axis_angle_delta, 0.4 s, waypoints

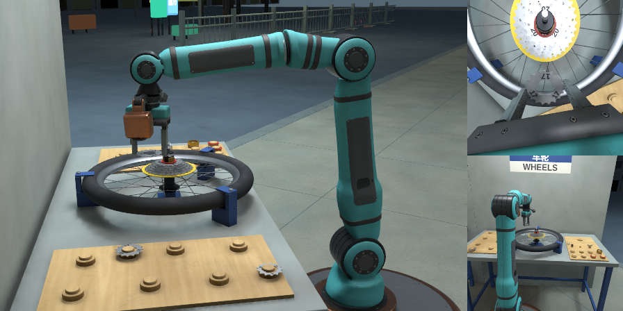R 670 -92 187, 1 1 -100, -91 40 0, 71. Camera 884 1357 601, -29 -92 -28, -95 30 0

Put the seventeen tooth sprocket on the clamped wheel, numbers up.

position: -6.8 -9.3 1.4; rotation: -0.33 0.35 0.88 1.1; gripper: 6.2
